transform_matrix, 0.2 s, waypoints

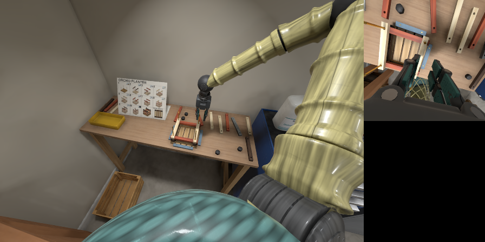R 605 -423 202, 1 0 -100, -63 -77 0, 31. Base. Head -27 46. Camera 120 -37 783, 62 -32 -72, -45 -89 0
matrix: 0.774 -0.633 0.007 0.605 -0.633 -0.774 -0.004 -0.423 0.008 -0.002 -1.000 0.202; gripper: 0.031
base: 0.000 0.000 0.000
head: -0.472 0.803

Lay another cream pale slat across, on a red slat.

matrix: 0.770 -0.638 -0.001 0.647 -0.638 -0.770 0.002 -0.516 -0.002 -0.001 -1.000 0.154
base: 0.000 0.000 0.001
